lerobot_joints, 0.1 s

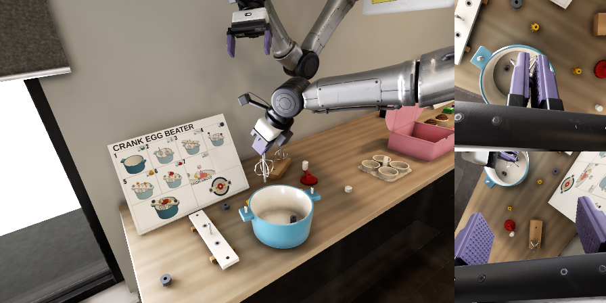R joints 34 -2 -17 110 29 -115 160, 526 -48 494, 28 42 -87, 83 -56 0, 94. L joints 47 33 -73 86 -119 47 -10, 556 98 260, 28 -47 -83, -86 -52 0, 7. Torso joints 641. Base. Camera 765 680 555, -17 -88 -44, -96 24 -11
{"right_j1.pos": 33.8, "right_j2.pos": -2.4, "right_j3.pos": -17.0, "right_j4.pos": 109.9, "right_j5.pos": 28.6, "right_j6.pos": -115.0, "right_j7.pos": 159.7, "right_grip.pos": 100, "left_j1.pos": 46.7, "left_j2.pos": 32.6, "left_j3.pos": -72.7, "left_j4.pos": 86.3, "left_j5.pos": -119.4, "left_j6.pos": 47.1, "left_j7.pos": -10.2, "left_grip.pos": 7, "t1.pos": 640.7, "forward.pos": 0.0, "left.pos": 0.0, "turn_left.pos": 0.0}

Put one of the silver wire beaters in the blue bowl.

{"right_j1.pos": 33.8, "right_j2.pos": -2.4, "right_j3.pos": -17.0, "right_j4.pos": 109.9, "right_j5.pos": 28.7, "right_j6.pos": -115.1, "right_j7.pos": 159.7, "right_grip.pos": 100, "left_j1.pos": 47.4, "left_j2.pos": 34.6, "left_j3.pos": -71.7, "left_j4.pos": 82.6, "left_j5.pos": -113.9, "left_j6.pos": 45.8, "left_j7.pos": -16.6, "left_grip.pos": 0, "t1.pos": 640.6, "forward.pos": -0.1, "left.pos": -0.1, "turn_left.pos": 0.0}
